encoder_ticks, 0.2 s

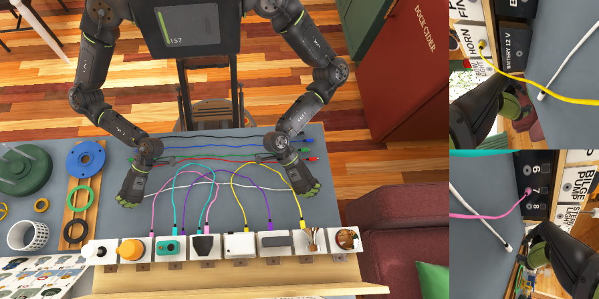R joints 27 34 -56 103 -19 -90 31, 490 -278 46, 12 -73 -68, 99 10 7, 12, tips 15 28 124, 15 66 126, 6 43 74, -10 40 66, -22 39 59. L joints 25 44 -51 103 -13 -85 35, 485 363 47, 5 73 -68, -100 1 -6, 12, tips 15 -28 124, 16 -66 125, 7 -43 74, -10 -40 66, -21 -39 59. Torso joints 454. Base. Camera 706 96 988, -37 -2 -93, 5 100 -4
2354,2433,1415,3219,1830,1024,2404,12,15,28,124,15,66,126,6,43,74,-10,40,66,-22,39,59,2334,2550,1462,3223,1898,1079,2441,12,15,-28,124,16,-66,125,7,-43,74,-10,-40,66,-21,-39,59,454,0,0,2048

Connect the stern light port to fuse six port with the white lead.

2339,2456,1400,3228,1827,1084,2400,12,15,27,124,15,66,126,6,43,74,-10,40,65,-21,39,59,2324,2536,1449,3219,1874,1095,2448,12,15,-28,124,15,-66,125,7,-43,74,-10,-40,66,-21,-39,59,454,0,0,2048
